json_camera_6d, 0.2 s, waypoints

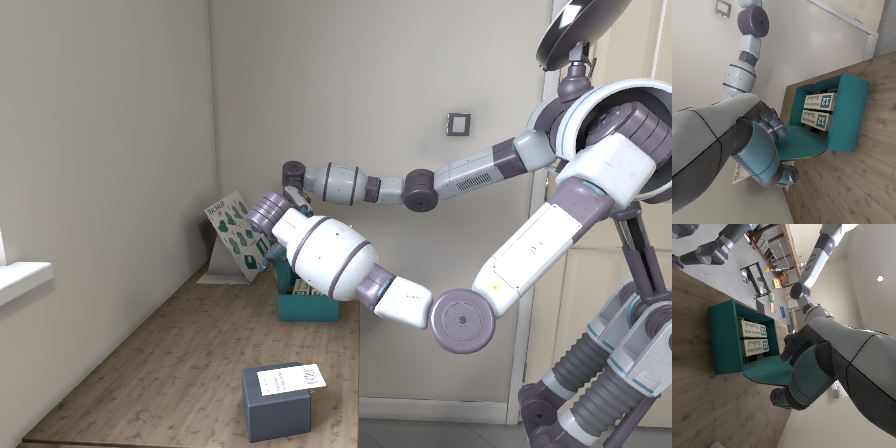R -156 36 1455, -43 85 -31, 63 3 -78, 55, tips 21 20 153, 29 96 154, 6 96 154. L -161 97 1208, -46 63 63, -57 33 -75, 58, tips 22 -17 153, 30 -95 155, 6 -96 154. Base. Camera 1333, 1 -97 -24
{"right": {"position": [-0.156, 0.036, 1.455], "rotation": [0.649, 0.528, 0.548, 0.629, 0.034, -0.777], "gripper": 0.055, "thumb": [0.021, 0.020, 0.153], "index": [0.029, 0.096, 0.154], "middle": [0.006, 0.096, 0.154]}, "left": {"position": [-0.161, 0.097, 1.208], "rotation": [0.680, 0.703, -0.208, -0.571, 0.330, -0.752], "gripper": 0.058, "thumb": [0.022, -0.017, 0.153], "index": [0.030, -0.095, 0.155], "middle": [0.006, -0.096, 0.154]}, "base": [0.000, 0.000, 0.000]}

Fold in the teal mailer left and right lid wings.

{"right": {"position": [-0.156, 0.035, 1.454], "rotation": [0.715, 0.543, 0.440, 0.485, 0.067, -0.872], "gripper": 0.053, "thumb": [0.021, 0.019, 0.153], "index": [0.029, 0.092, 0.154], "middle": [0.006, 0.091, 0.154]}, "left": {"position": [-0.162, 0.095, 1.210], "rotation": [0.714, 0.684, -0.154, -0.497, 0.340, -0.798], "gripper": 0.053, "thumb": [0.022, -0.018, 0.154], "index": [0.030, -0.090, 0.155], "middle": [0.006, -0.091, 0.154]}, "base": [0.000, 0.000, 0.000]}
